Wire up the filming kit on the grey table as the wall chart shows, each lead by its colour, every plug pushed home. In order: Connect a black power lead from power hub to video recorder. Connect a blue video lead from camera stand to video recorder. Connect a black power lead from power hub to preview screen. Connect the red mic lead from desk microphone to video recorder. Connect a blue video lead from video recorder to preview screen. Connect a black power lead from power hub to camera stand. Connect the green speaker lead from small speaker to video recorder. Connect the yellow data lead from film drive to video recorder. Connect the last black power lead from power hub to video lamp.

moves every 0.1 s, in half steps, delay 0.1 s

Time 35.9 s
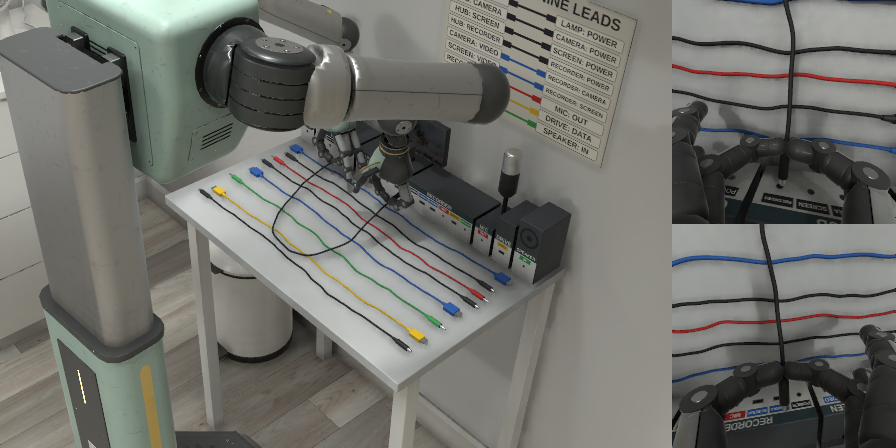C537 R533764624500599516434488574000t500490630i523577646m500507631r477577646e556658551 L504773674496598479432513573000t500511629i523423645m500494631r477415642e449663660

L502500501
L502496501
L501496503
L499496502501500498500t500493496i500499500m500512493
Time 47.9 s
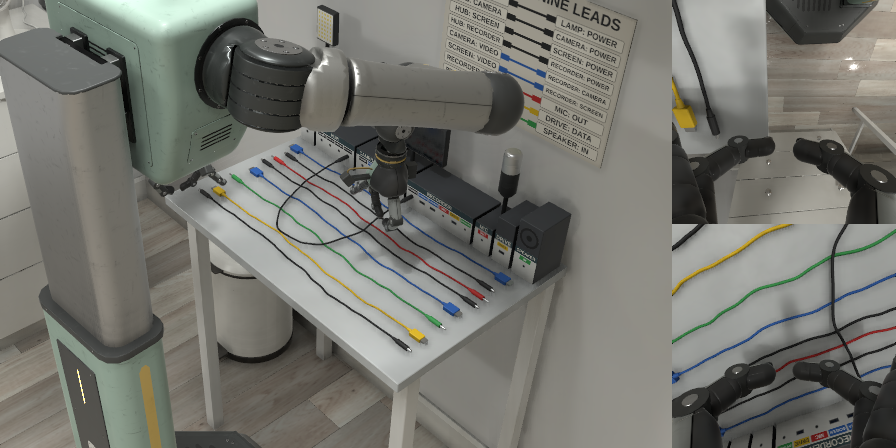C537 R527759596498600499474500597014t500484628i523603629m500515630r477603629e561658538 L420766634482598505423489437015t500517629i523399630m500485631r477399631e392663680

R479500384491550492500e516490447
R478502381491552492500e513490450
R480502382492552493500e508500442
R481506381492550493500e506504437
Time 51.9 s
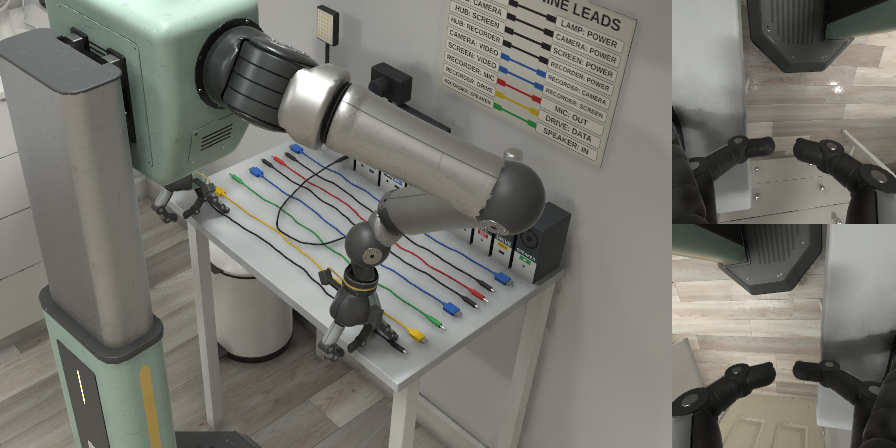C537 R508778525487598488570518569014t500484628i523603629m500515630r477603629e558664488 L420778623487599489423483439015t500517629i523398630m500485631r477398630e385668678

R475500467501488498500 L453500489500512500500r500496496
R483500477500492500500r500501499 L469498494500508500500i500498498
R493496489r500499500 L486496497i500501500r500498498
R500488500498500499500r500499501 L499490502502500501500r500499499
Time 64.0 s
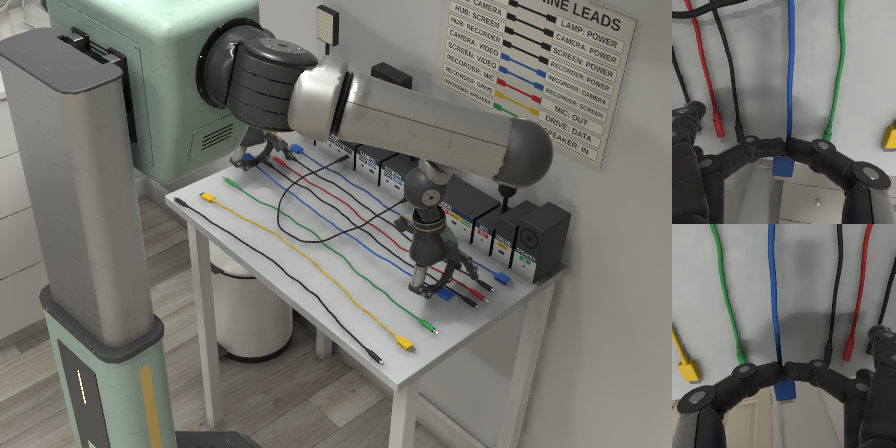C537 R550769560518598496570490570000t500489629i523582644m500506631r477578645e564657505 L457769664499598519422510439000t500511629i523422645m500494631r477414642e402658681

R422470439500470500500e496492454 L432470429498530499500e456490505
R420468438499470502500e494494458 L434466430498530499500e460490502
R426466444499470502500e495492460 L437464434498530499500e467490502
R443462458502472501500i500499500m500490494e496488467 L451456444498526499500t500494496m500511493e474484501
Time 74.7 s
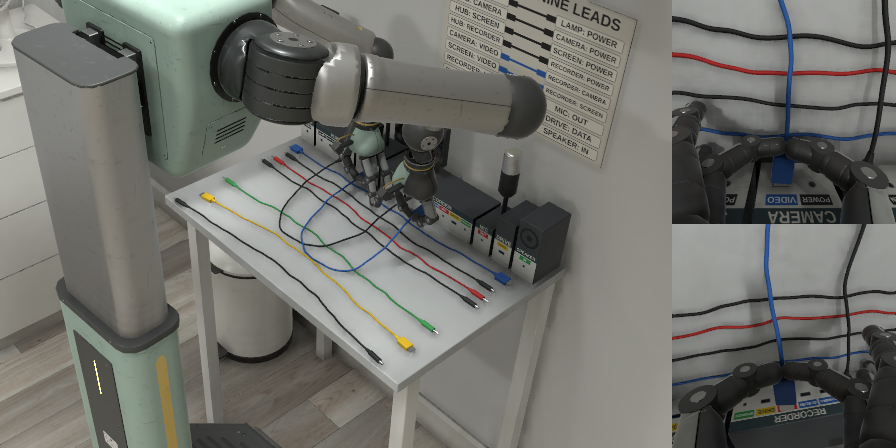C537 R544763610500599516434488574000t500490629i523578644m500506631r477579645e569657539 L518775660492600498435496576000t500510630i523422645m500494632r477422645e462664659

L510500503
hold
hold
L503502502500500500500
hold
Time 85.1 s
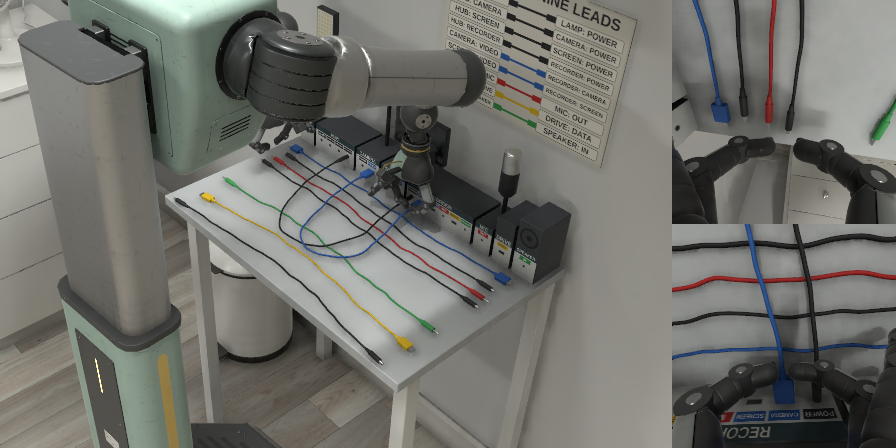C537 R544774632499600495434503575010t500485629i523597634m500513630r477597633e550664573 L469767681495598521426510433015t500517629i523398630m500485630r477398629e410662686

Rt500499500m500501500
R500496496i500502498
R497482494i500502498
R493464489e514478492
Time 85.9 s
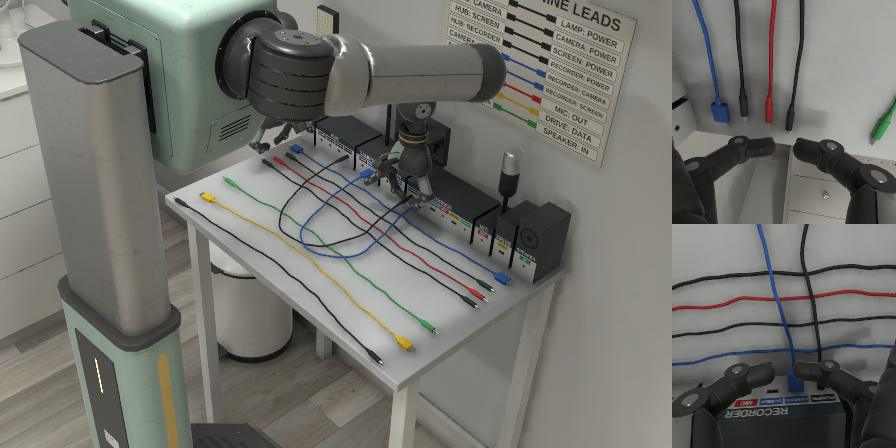C537 R542763624500600497442503581014t500483629i523601631m500515630r477602629e559657563 L469767681495598521426510433015t500517629i523398630m500485630r477398629e410662686

R518480428504552493500
R524488426502552492500
R526492427503552490500
R529494429503552490500
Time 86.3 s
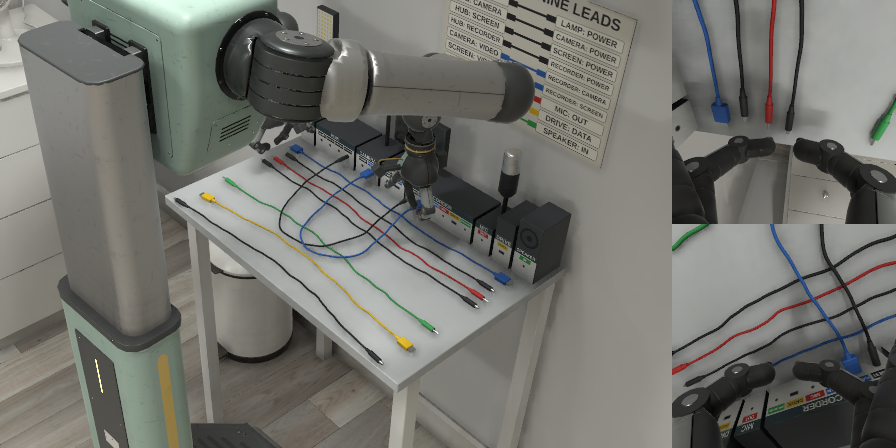C537 R548760608506600499478502597014t500483629i523601631m500515630r477602629e566658547 L469767681495598521426510433015t500517629i523398630m500485630r477398629e410662686

R531498430503552490500e517500438
R531502430503554490500e514500439
R533506431505554491500e511500441
R534506432505552491500
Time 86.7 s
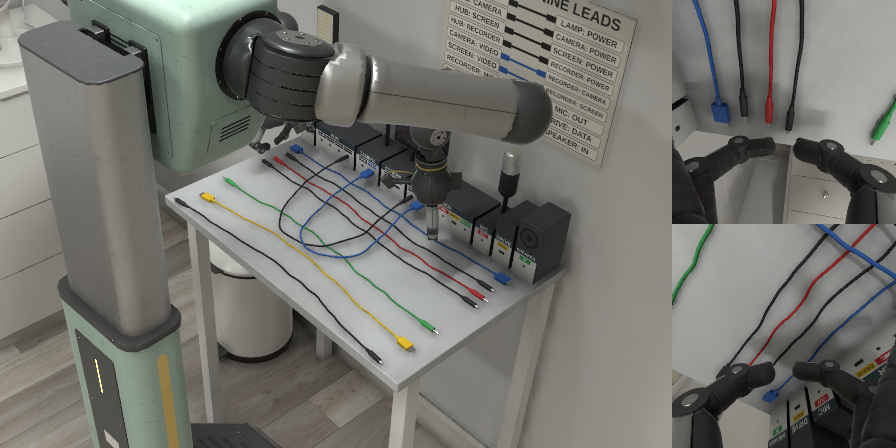C537 R555761593512599499518499598014t500483629i523601631m500515630r477602629e570657532 L469767681495598521426510433015t500517629i523398630m500485630r477398629e410662686

R536508433502552492500
R536510433502552492500
R535514435503552490500
R533518438503550490500
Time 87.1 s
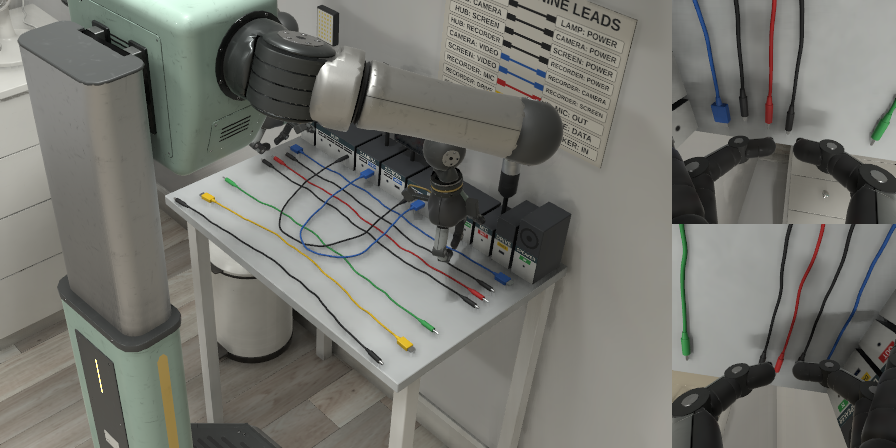C537 R563763578517598495555494583014t500483629i523601631m500515630r477602629e570658520 L469767681495598521426510433015t500517629i523398630m500485630r477398629e410662686

R527520449504544493500
R521518464504534493500
R511512481500518496500
hold
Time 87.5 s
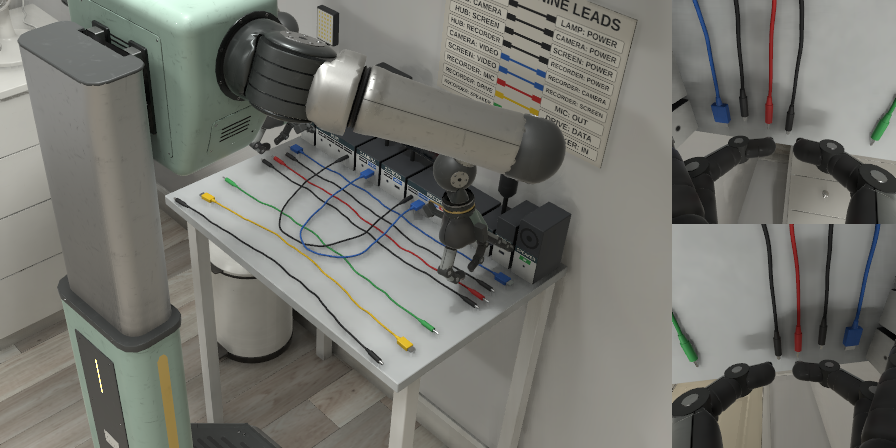C537 R568767570520598492574490567014t500483629i523601631m500515630r477602629e569660514 L469767681495598521426510433015t500517629i523398630m500485630r477398629e410662686

R497498501500500500500
hold
hold
hold
hold
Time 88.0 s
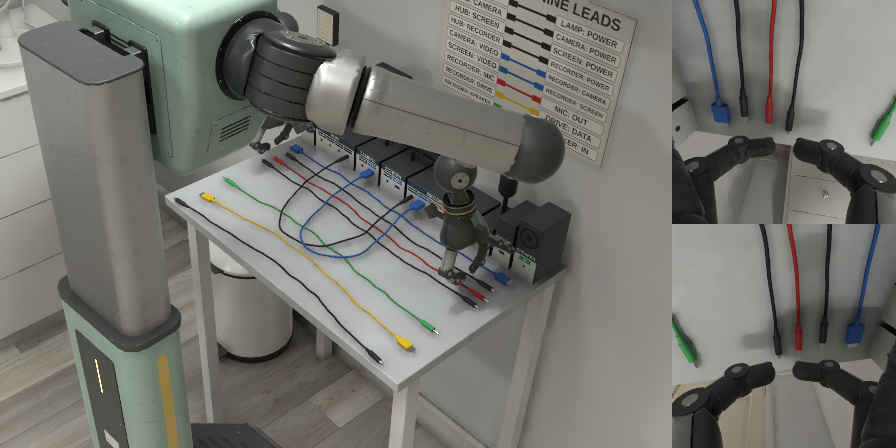C537 R568767570520598492574490567014t500483629i523601631m500515630r477602629e569660514 L469767681495598521426510433015t500517629i523398630m500485630r477398629e410662686

R497498501
hold
hold
hold
R498516499e499504513 L499516497500502500500
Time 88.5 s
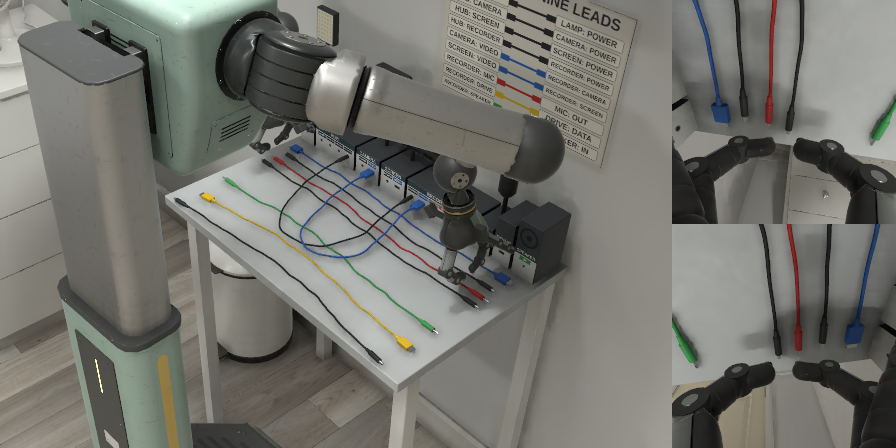C537 R568767570520598492574490567014t500483629i523601631m500515630r477602629e569660514 L469767681495598521426510433015t500517629i523398630m500485630r477398629e410662686

R497534498 L502534497
R497548498 L502548497
R497554498 L504552498
R498550496 L499550497500502500500
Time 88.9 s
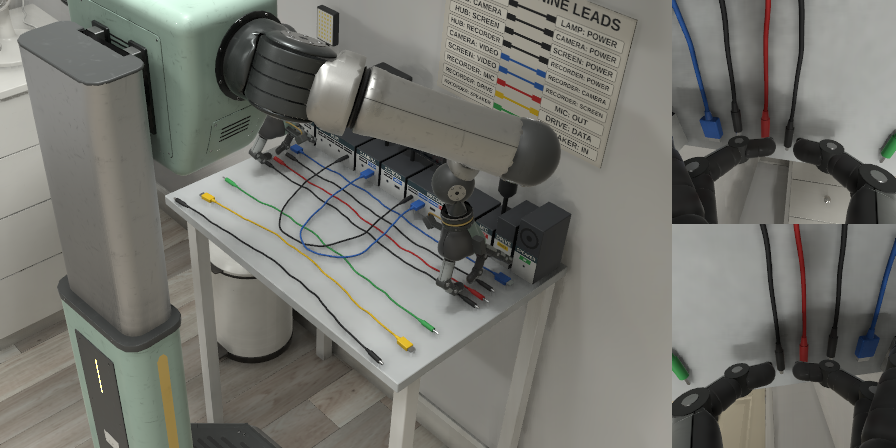C537 R567777570520598492574490567014t500483629i523601631m500515630r477602629e568664517 L470777681495598521426510434015t500517629i523398630m500485630r477398629e413667684

R499538497 L497540498
R498522499 L497522498
Lm500498502
R498506499500502500500m500502502 Lm500497503
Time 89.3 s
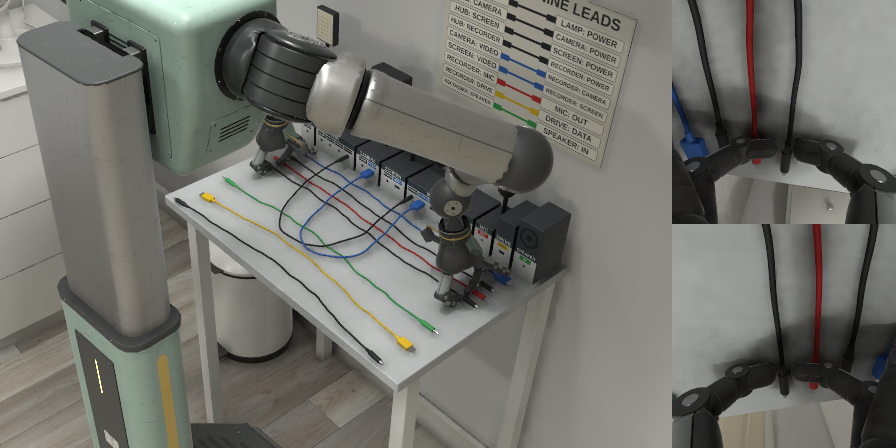C537 R567782570520598493574490567012t500484628i523601631m500514629r477602629e567667518 L470781680495598521425510434012t500516628i523398630m500487629r477398629e413670683

hold
Rt500498502m500502503 Lm500497503
Lt500501502
hold
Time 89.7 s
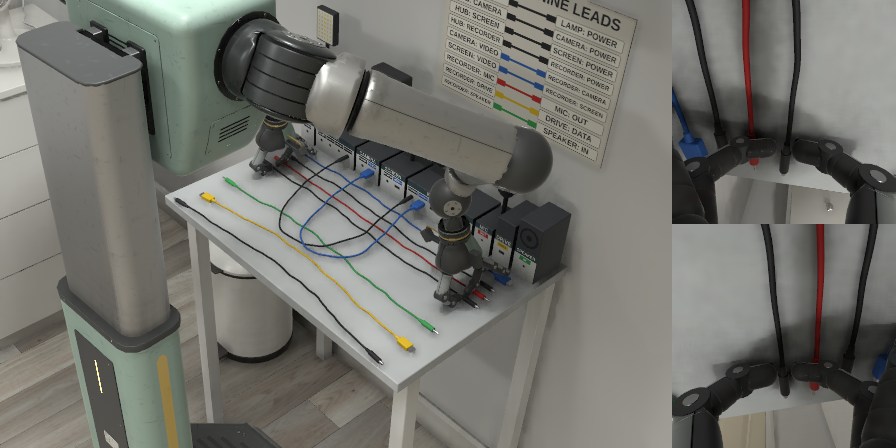C537 R567782570520598493574489566012t500485628i523601631m500514629r477602629e567667518 L470781680495598521425510435012t500516628i523398630m500486629r477398629e413670683

Rm500503503 L496502502m500496503
Rt500497503 L494500506t500502502m500496503e503494502
L494502506t500502502
Rm500504503 L496506502
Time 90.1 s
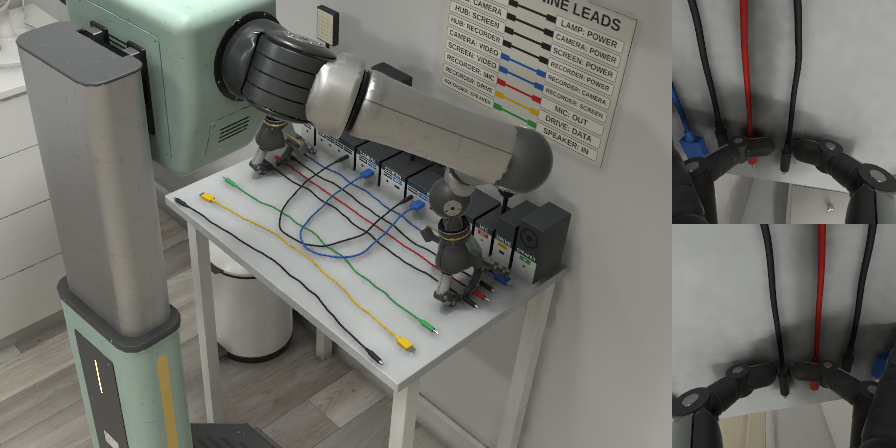C537 R567782570520598493574489566012t500484628i523601631m500514630r477602629e567667518 L470781681495598521425510435014t500516629i523398630m500485631r477398629e414669683

Rt500499502i500502498m500501502 Lt500499501m500500501
Rt500504501m500496501 Lt500495501m500505500
hold
Rt500504501m500496501 L496506502m500505500
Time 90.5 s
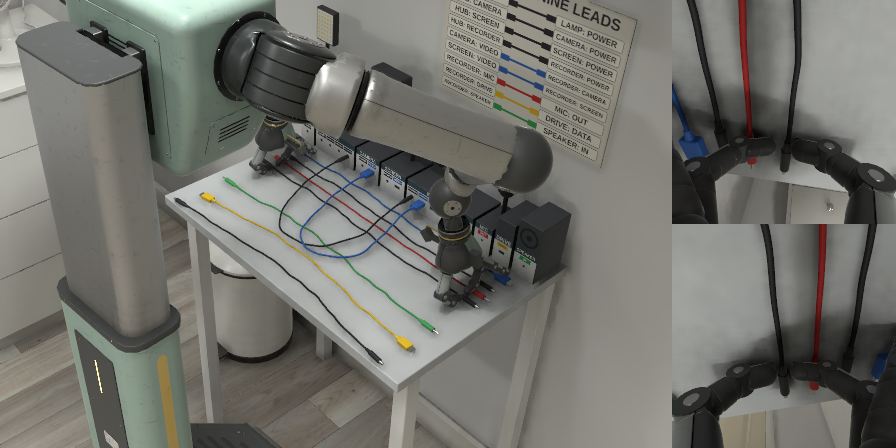C537 R567782571520598493574489566007t500487628i523600631m500511630r477602629e567667518 L469781681495598521425510435007t500513628i523398630m500488631r477398629e414669683

Rt500503501m500496501 Lt500497501m500505500
Rt500503501m500496501 Lm500504500
Rt500499500m500498499 Lt500502500m500499500
Rt500503498i500500499m500494496r500498502 Lt500498498i500502501m500505496r500501501
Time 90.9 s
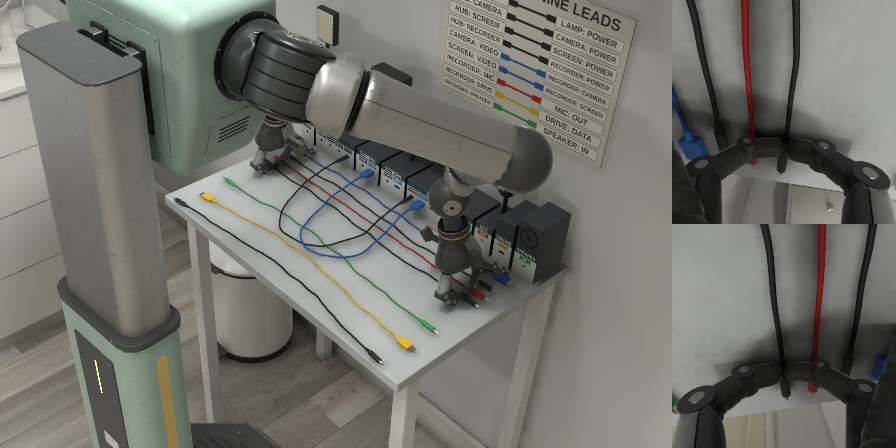C537 R567782571520598493574489566001t500489628i523600632m500508631r477602629e567667518 L469781681495598521425510435002t500511629i523398630m500491630r477398629e414669683

Ri500499501m500493496r500496503 Lt500494496i500505504m500511493r500503503
Rt500504498i500498502m500492496r500495504 Lt500496498i500506505m500508496r500504504
Rt500505498i500499501m500492496r500496503 Lt500495498i500506505m500509496r500506505
R500500496i500498502m500491496r500494505 L495500501t500494497i500506505m500510495r500506505
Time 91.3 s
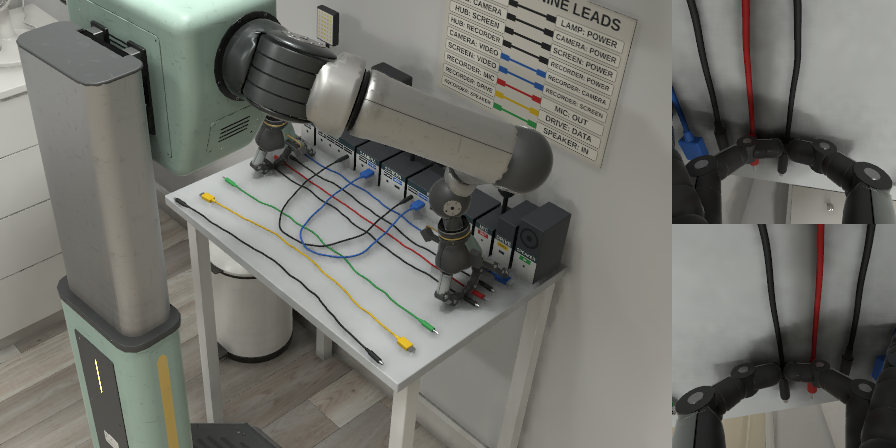C537 R567782571520598493574489566001t500489628i523598633m500507630r477598633e567667518 L469781681495598521425510435002t500511628i523403634m500492629r477401632e414669683

R500494496t500506497m500490495r500494505 L496492502i500507505m500511494r500506505
R500482496 L497482501t500493496i500506504m500512493r500507505
R500470496t500507496i500497502m500489493r500498501 L498470499t500492495i500505503m500513492r500506504
R498460496t500508496i500497502m500488493e507476500 L497460498t500493496i500506504m500512493r500505504
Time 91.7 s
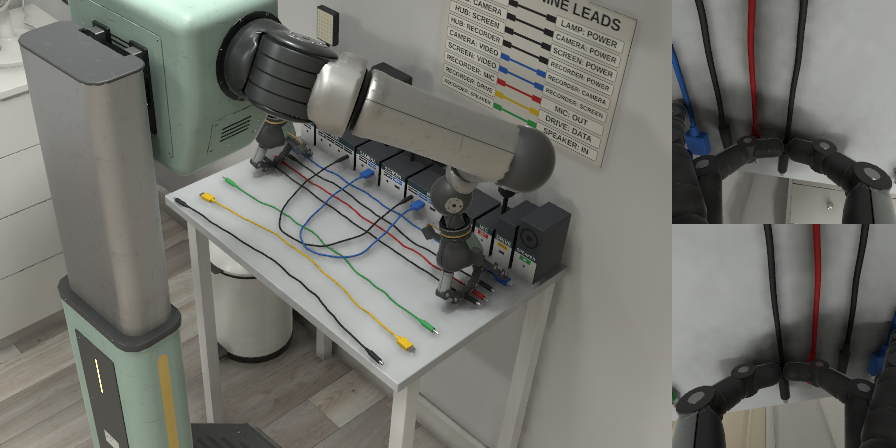C537 R568779570520598492574490566001t500489628i523596635m500507630r477592638e568665516 L469778681495598521425510434001t500511628i523410639m500493630r477409638e413668684

R497456498t500506497i500495504m500491495r500498501 L496456500t500495498i500507504m500508496r500506504
R498470499i500493504r500493504 L497470501i500507504r500506504
Ri500493504 Lt500495497r500503502
Rr500493504 Li500504502r500501501
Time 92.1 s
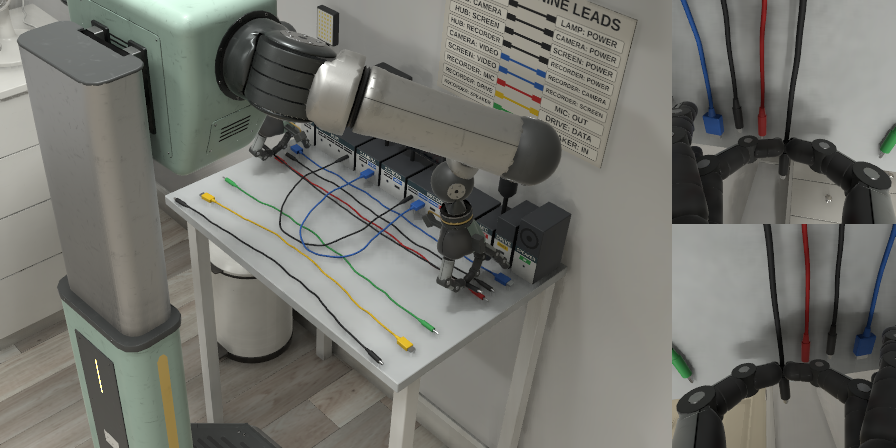C537 R567773570520598493574490566000t500489628i523588640m500507631r477587640e569662516 L469772681495598521425510434001t500511629i523417643m500493630r477415642e411665685

Ri500494504r500493504 Li500504502
R498498496i500493504r500493503 L497498498r500499499
R486492488 L485492487i500503501r500498498
R473486475500498500500i500498501r500496502 L468486472
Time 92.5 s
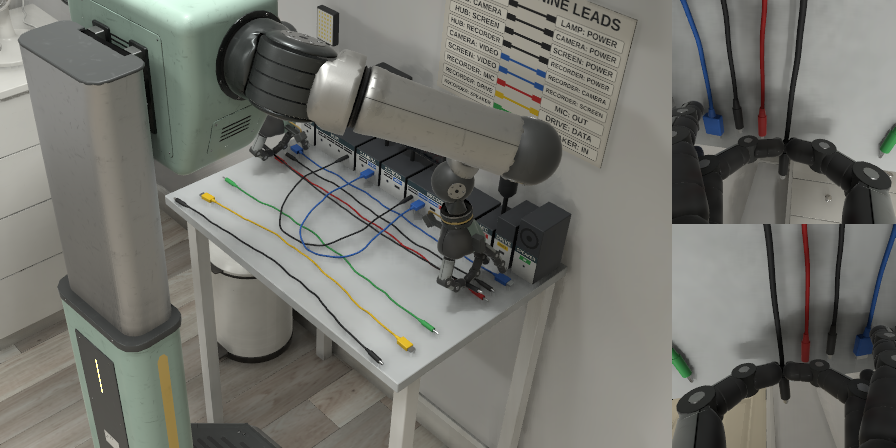C537 R566772570520598492574490566000t500489628i523581644m500507631r477580644e569662515 L468772680495598521425510434001t500511629i523421645m500493630r477415643e411665685

R454480460502490501500i500498500 L449480452498512499500
R439474446502478501500t500506497i500498500m500490494 L433476436498526499500t500494497m500509495e447484509
R426470439501470503500t500507496m500488493 L421472425498534499500t500493496m500511493e439482506
R420470435502468504500t500509495i500498501m500486491 L420472419497536498500t500492495m500513492e435486502
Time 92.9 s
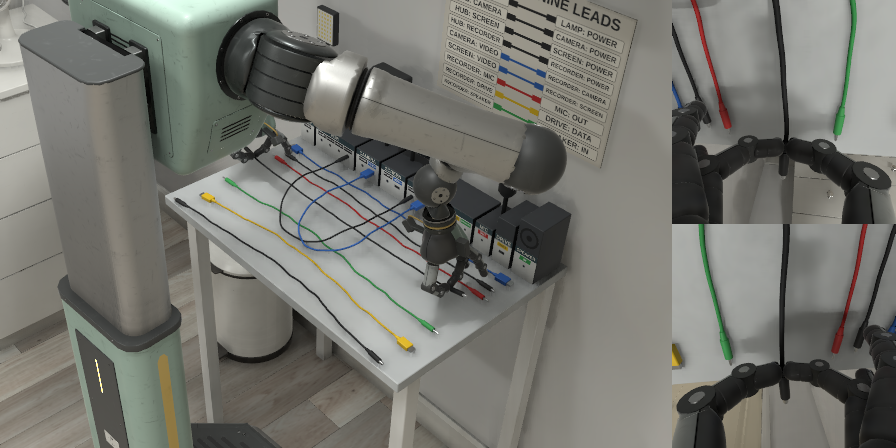C537 R554767559520598496564490576000t500489629i523579644m500507631r477578645e568659504 L455767667499598520416510447001t500511629i523422645m500492630r477417643e399662687

R416470433502468504500t500510494m500484489 L419472416497536498500t500491494m500515490e434490499
R417466436502466504500t500509495m500486491r500499500 L421468417496536500500i500501500m500514491
R434464451502470504500t500510494m500484489 L434464430496534500500t500490494m500515490
R453464469501472503500t500511493m500482488 L452460447496532500500t500489493m500517488
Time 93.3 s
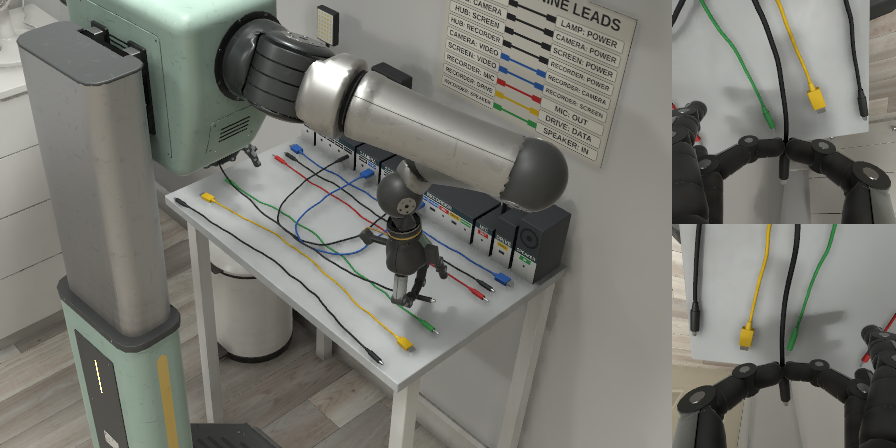C537 R537760546518598503544489589000t500490629i523578645m500507631r477577645e565656490 L438760650506598517405510472000t500510628i523423645m500493630r477417643e385660686

R474472517501466503500m500483488 L495458481493536500500t500490494m500516489
R488478569501458503500t500507496i500499500m500488493 L541460512489542503500t500489493m500517488
R485476602501452503500t500506497m500490494e527508605 L573476533487546506500t500488493i500499500m500519487
R475470612499448502500e528506624 L586494543485548505500
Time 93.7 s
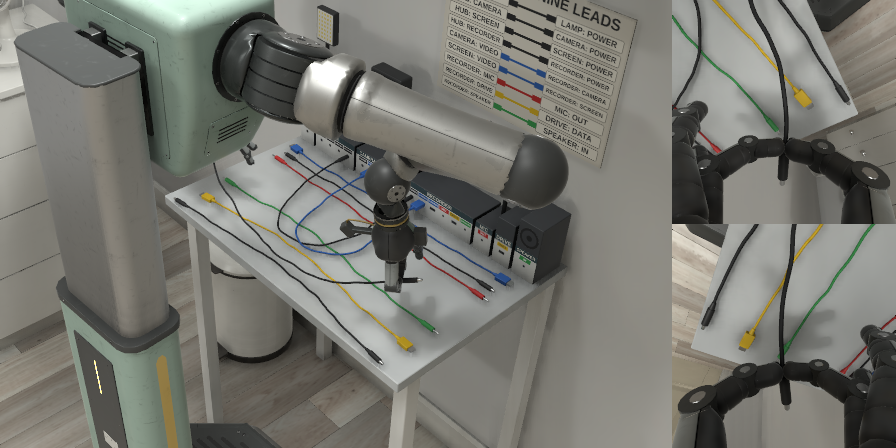C537 R532754558514599509515489598000t500490629i523577645m500507631r477577645e568656500 L444752650508599509400507502000t500510628i523423645m500493630r477417643e385655687

R466470612499446502500i500501500e519504624 L588506544485550505500
R462476607501446503500e512484620 L586510543486552504500t500488492m500520486
R470488609502444501500e505480611 L585514542486552504500
R481500614502444501500t500507496m500488493r500501500e494490598 L585518542486552504500e584498502
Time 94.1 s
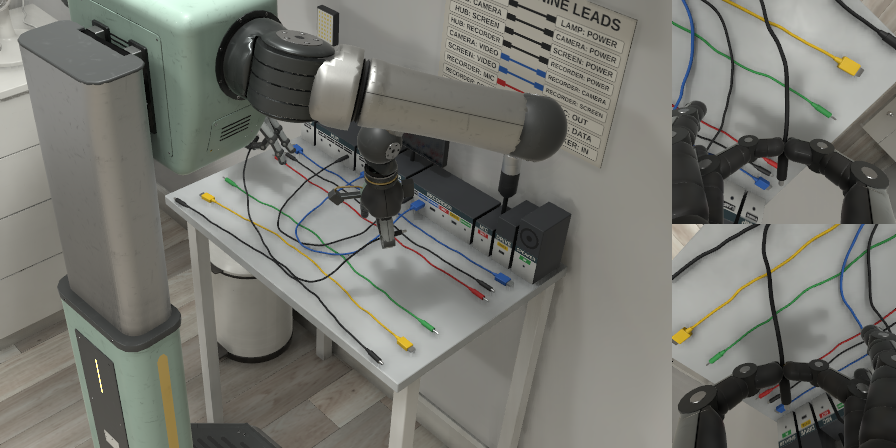C537 R526749583508599513474489596000t500490629i523578645m500507631r477577645e571654527 L463754660504600495408506539000t500510629i523422645m500493631r477417643e398654689

R485508618501446503500t500508495m500486491 L585524542488552505500e596500497
R488514618502448504500t500509494m500484490 L584528543489550503500
R491520617502456504500t500511493m500483488 L584534543489542503500
R497526614502470501500t500512492m500481486 L579538543492534502500
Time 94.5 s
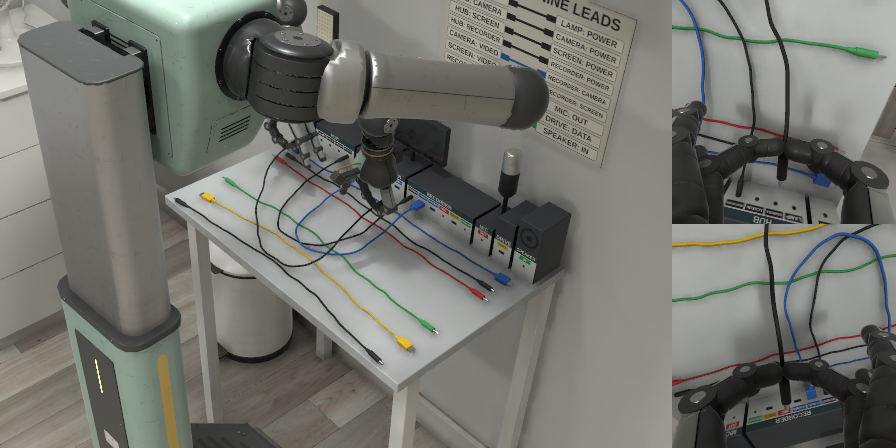C537 R523753609501599515440488579000t500490629i523578645m500507631r477578645e567656546 L483761669497599485428508569000t500510629i523422645m500493631r477417643e419655686

R502534605502484501500m500480486 L573544542497520501500
R508542590 L562546540
R514540564 L545540530
R514532536 L527532520
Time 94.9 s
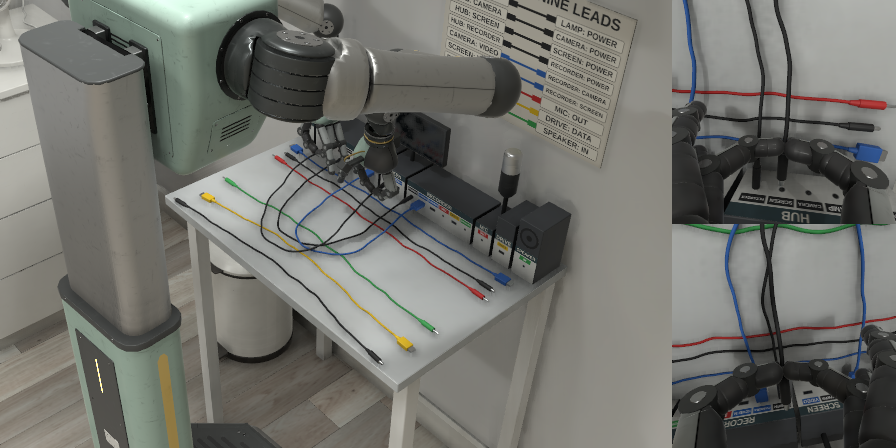C537 R525762630499599515434488574000t500490629i523578645m500507631r477578645e560661560 L497771678495598483434509575000t500510629i523422645m500493631r477417643e437661679

R510518515 L511516509t500489493m500518487
Rm500481487r500499500 L502502501t500493496i500501501m500513492r500495497
R498498496501500498500t500508495i500499500m500487491 Lt500495497m500510494
Rt500506497m500490494 Li500501500
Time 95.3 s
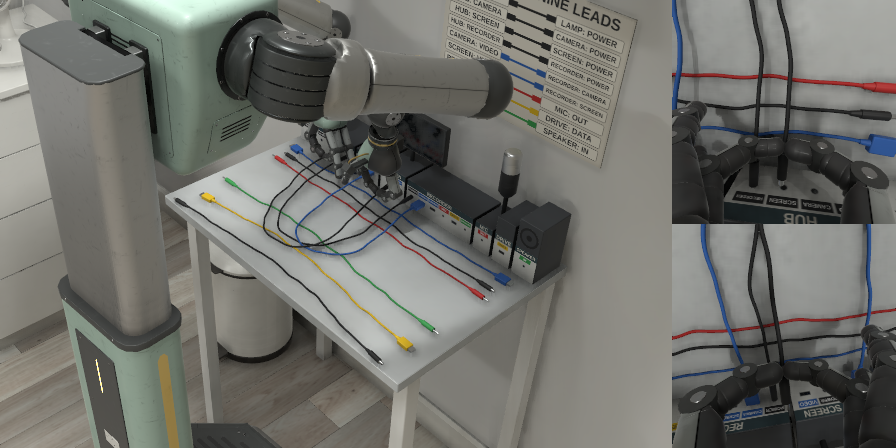C537 R527764632499599516434488574000t500490629i523578645m500507631r477577645e559662561 L498773679495599484434509575000t500510629i523422645m500493631r477416643e440662677

hold
hold
Ri500501500 L501500503498498503500
L503502506495498504500
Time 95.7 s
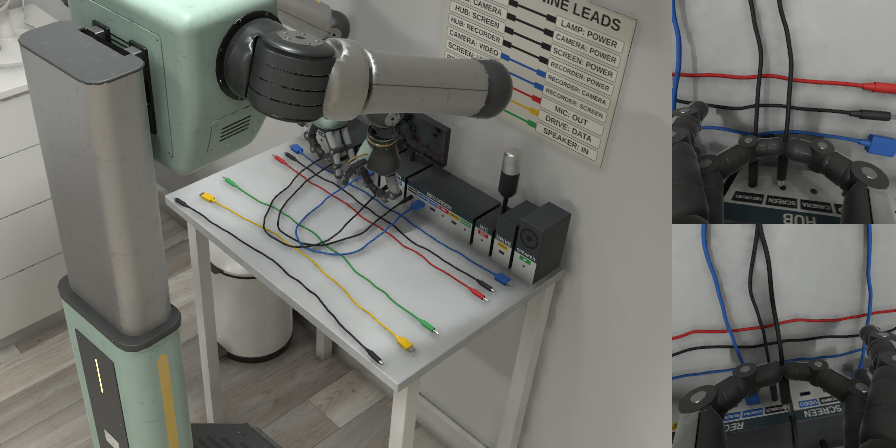C537 R527764632500599516434488574000t500490629i523577645m500507631r477577645e559662561 L498773680495598484434509574000t500510629i523423645m500493631r477413641e441663676

L504502505496498502500
L502502501
L502500501
L502500504
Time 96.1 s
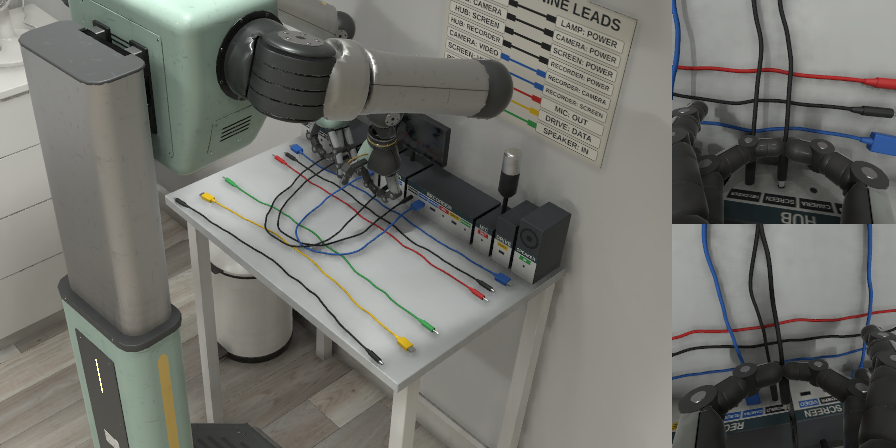C537 R527764632500599516434488574000t500490629i523578645m500507631r477577645e559662561 L500774681493598482433509573000t500510629i523423645m500493631r477413641e444664674

L503498502t500494496i500499500m500511493
L505496503t500492496m500513492
Lt500491494m500515490
Lt500490494m500517489
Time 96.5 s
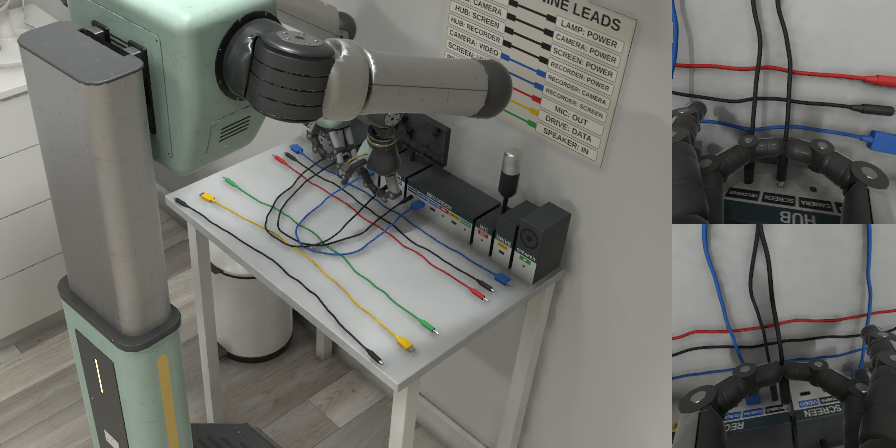C537 R527764632500599516434488574000t500490629i523578645m500507631r477577645e559662561 L500774681493598482433509573000t500510629i523422645m500493631r477413641e445664674

L503496502t500489493m500519487
Lt500488491m500520485
Lt500487491
L505496503506502494500m500521485
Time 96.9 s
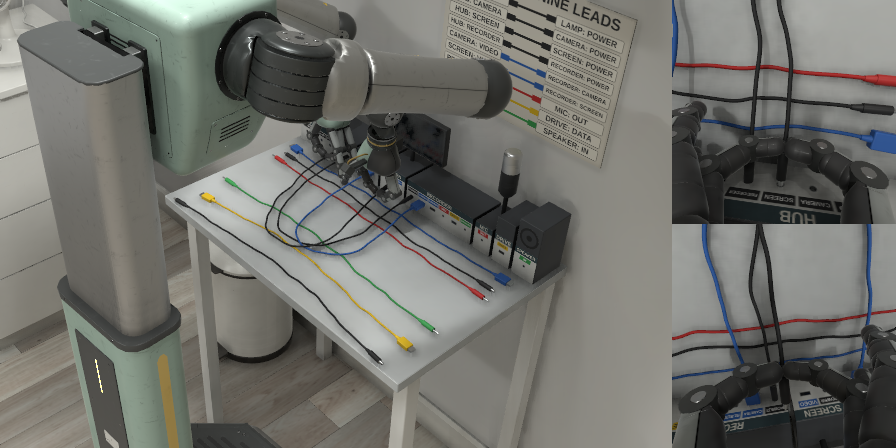C537 R527764632500599516434488574000t500490629i523578645m500507631r477577645e559662561 L500774681493598482433509573000t500510629i523422645m500493631r477413641e445664674

L505496503510504487500
L506494506510504483500
L506494506509504484500
L512492507508502491500
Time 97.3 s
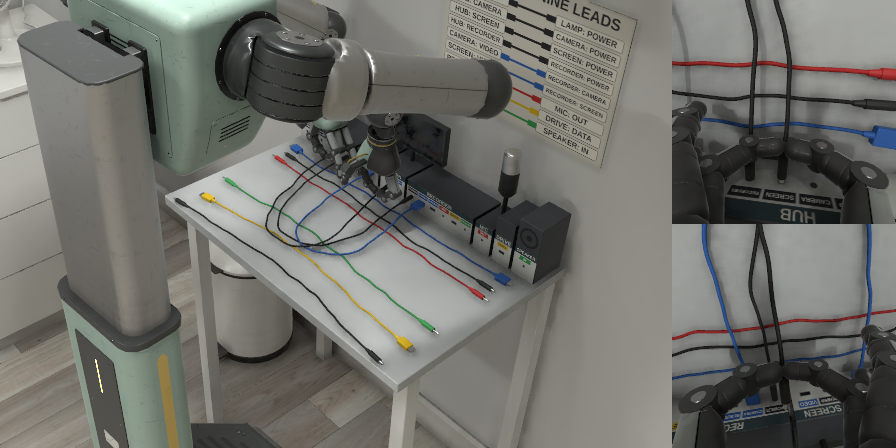C537 R526764632500599516434488574000t500490629i523578645m500507631r477577645e559662561 L500775681502599488436511576000t500510629i523422645m500493632r477413641e436663679

L517490510
L521490512
L523488516
L525488517
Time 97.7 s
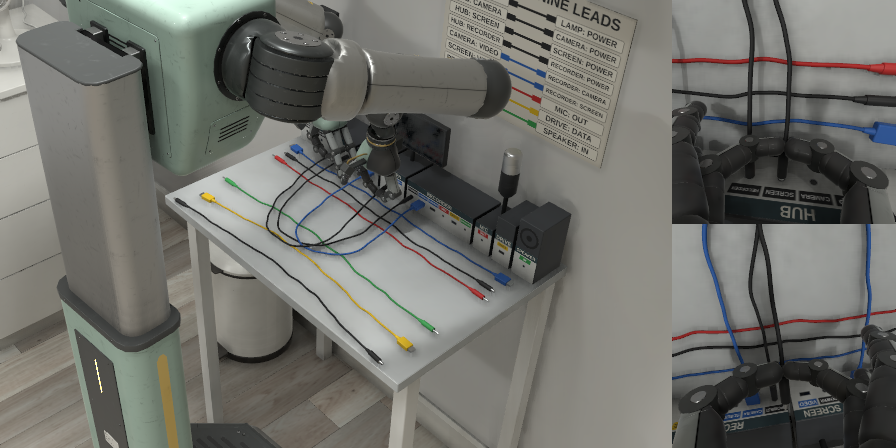C537 R526764631500599516434488574000t500490629i523578645m500507631r477577645e559662561 L501774682503599489436510576000t500510629i523422645m500493632r477413641e437663678

L523492516
hold
hold
L513494510
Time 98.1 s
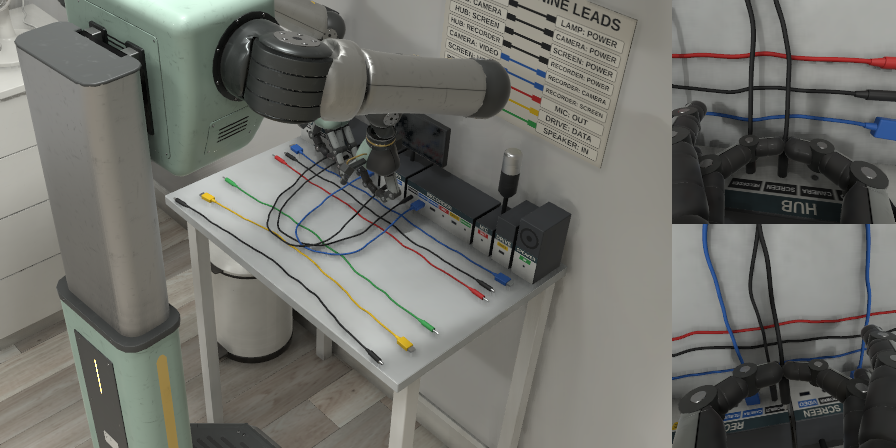C537 R526764631500599516434488574000t500490629i523578645m500507631r477577645e559662561 L501774682502599489436510576000t500510630i523422645m500493632r477413641e438663677

L507494504
L503496499e494492503
L499496497e498492503
R499498497 L499496497
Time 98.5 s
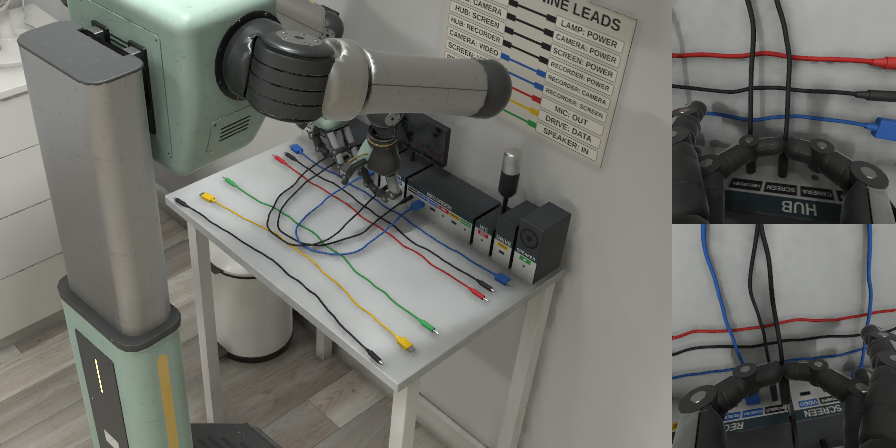C537 R527764632500599515434488574000t500490629i523578645m500507631r477577645e559662561 L501774682504599490436510576000t500510630i523422645m500493632r477413641e437662679

hold
L499496497
hold
L499498497t500488492m500519486
Lt500492494i500494497m500513490r500496497
Lt500500498i500486492m500502496r500493495
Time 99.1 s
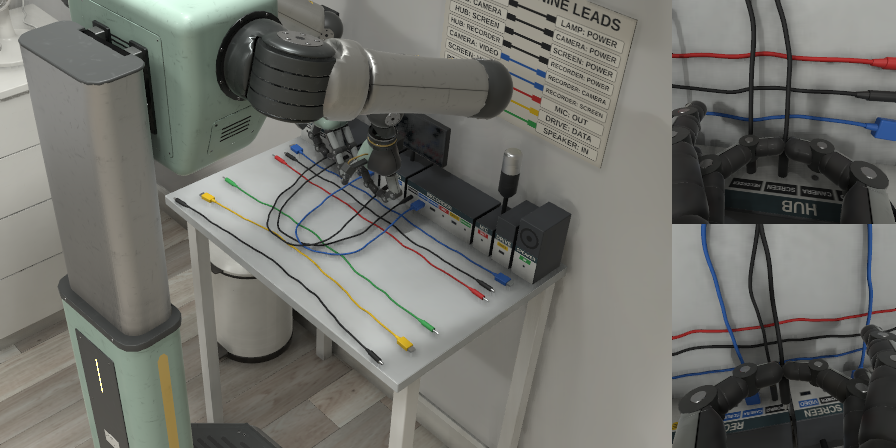C537 R527764632500599516434488574000t500490629i523578645m500507631r477577645e559662561 L501774682504599490436510576000t500510630i523422645m500493632r477413641e436662679

Lt500506499i500481489m500493498r500487490
Lt500507500i500483489m500492499
Lt500507500i500487490m500491500
Lt500504500m500496501r500490492
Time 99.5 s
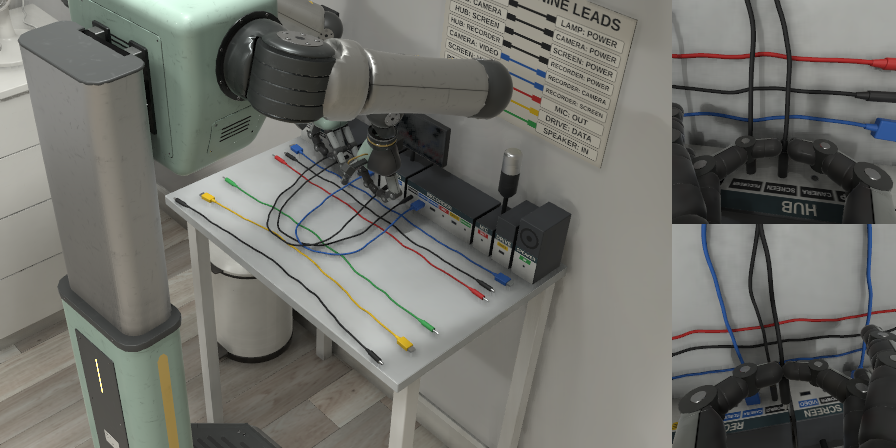C537 R527764632500599516434488574000t500490629i523578645m500507631r477577645e559662561 L501774682504599490436510576010t500514629i523402634m500487630r477407637e436662679

Li500496496
L501494494i500498498r500490491
L498478492r500492492
L490462490r500492492
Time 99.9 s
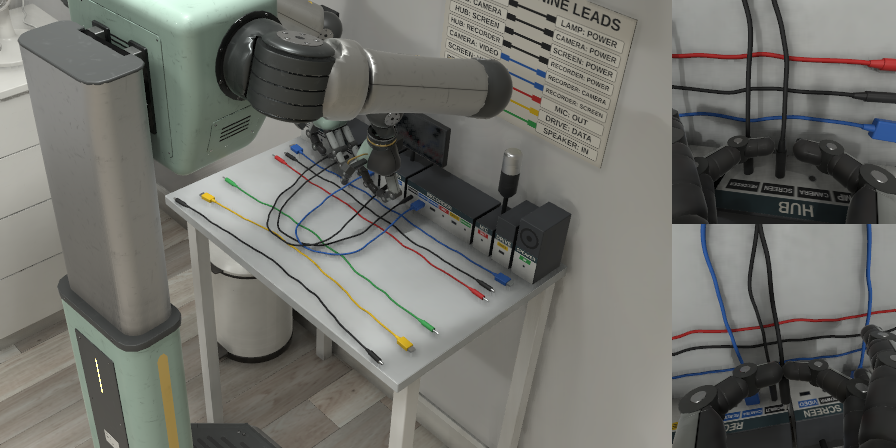C537 R527764632500599516434488574000t500490629i523578645m500507631r477577645e559662561 L501774682504599490436510576015t500517628i523403634m500485631r477400631e435661680

L474454485500498500500i500498498r500498498
R497500501499500502500 L455452481500490500500r500500501
R491502520492498507500 L443460486503472499500t500499500i500497497r500501502
R483508541486498513500 L442470492506456501500
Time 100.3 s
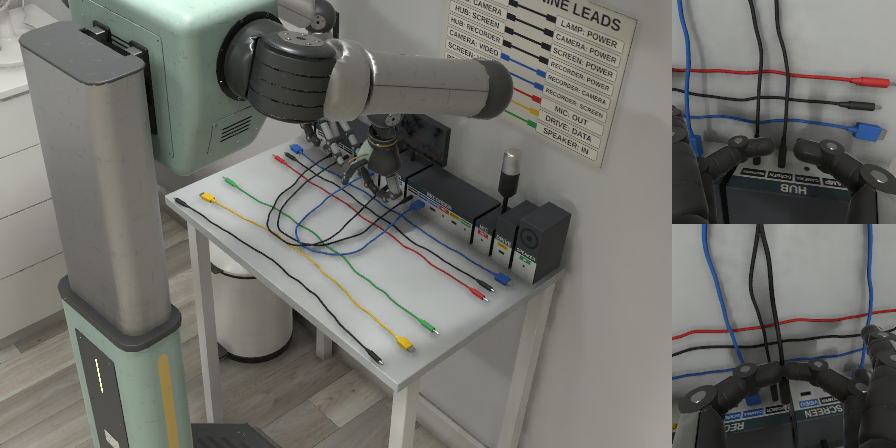C537 R527764632498599514434488574000t500490629i523578645m500507631r477577645e557662564 L494764679505599491432510572015t500517629i523405635m500485631r477396628e423656685

R485514551481498517500t500507496m500489493r500501500e446496578 L449482496506456501500i500495496
R489520551478498518500e429490591 L460488498504462500500
R493522552479498516500e411494594 L462492499504466500500
R499524546486498513500 L454492499504462500500i500496496
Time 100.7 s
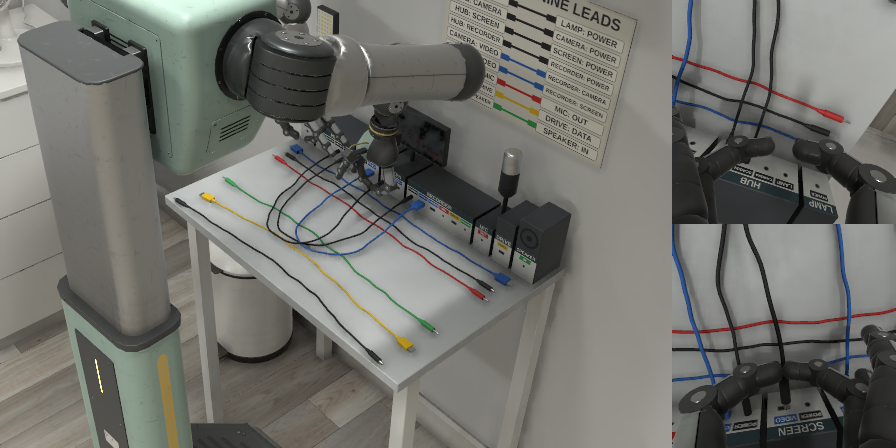C537 R524768642487599501434490575000t500490629i523578645m500507631r477578645e548662577 L485761679507600496414507551014t500517628i523403634m500485631r477398630e414656687

R507526536 L443492499506452501500i500496497
R508520518 L437494501508446502500
R506508506 L437496501509446501500i500496496e455496502
L438498504509446501500i500498498
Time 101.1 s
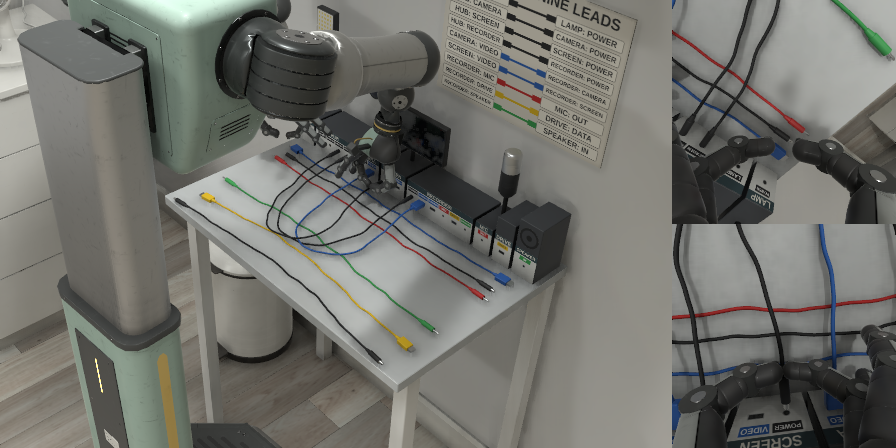C537 R524773651481598495434492575000t500490629i523578645m500507631r477578645e532665590 L471760680506600504401505513014t500516629i523399630m500485631r477398630e400656688

L439500506508444502500
L438502508508444502500
L437504510509446501500
L438506508507446500500
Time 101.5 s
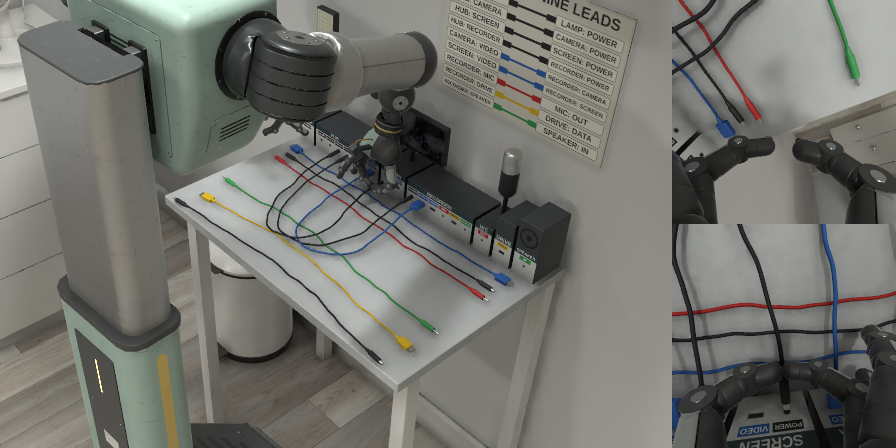C537 R524774651482598495434491575000t500490629i523578645m500507631r477578645e532665590 L458760682502599512404505472014t500517629i523397629m500485631r477398630e390656688

L439508506507444500500
L439510509508444502500
R500498496 L440514512508446502500e480502495
L448516510508450502500e486502496
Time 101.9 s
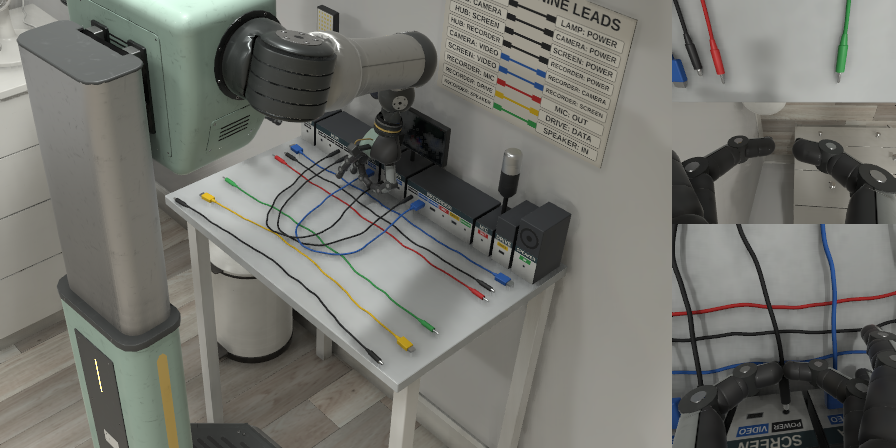C537 R524773651482598495434491575000t500490629i523578645m500507631r477578645e532665589 L444763685495598517424507435014t500517629i523397629m500485631r477398630e383657686

L459518507506456501500e491510495
L474516501504472500500e497506498
L490506501e500502500
L498498499502498501500
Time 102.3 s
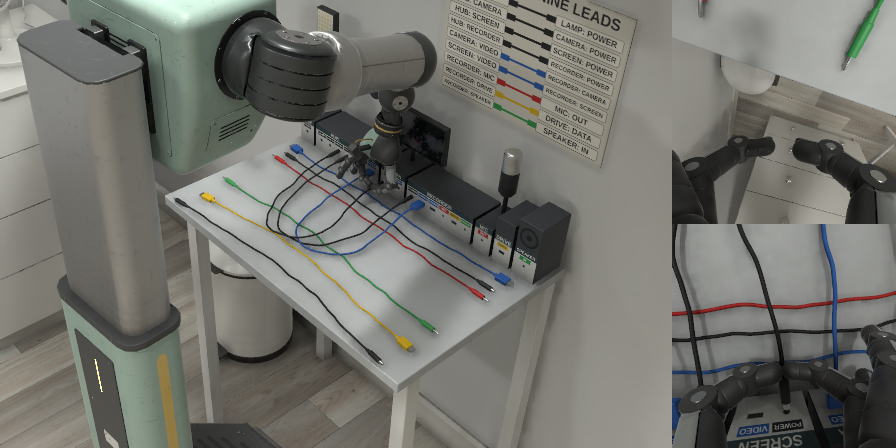C537 R524774651482598495434492575000t500490629i523578645m500507631r477578645e532665590 L436767687490598518444510418014t500517629i523397629m500485631r477398630e381658686

hold
hold
hold
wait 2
R500498493
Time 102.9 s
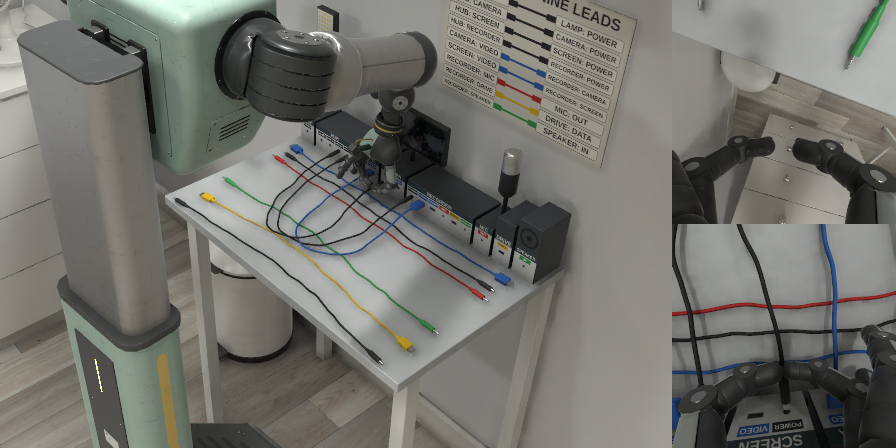C537 R524774651482598495434492575000t500490629i523578645m500507631r477578645e532665589 L436767687490598519445510417014t500517629i523397629m500485631r477398630e382658686

hold
hold
hold
R503498499500502500500
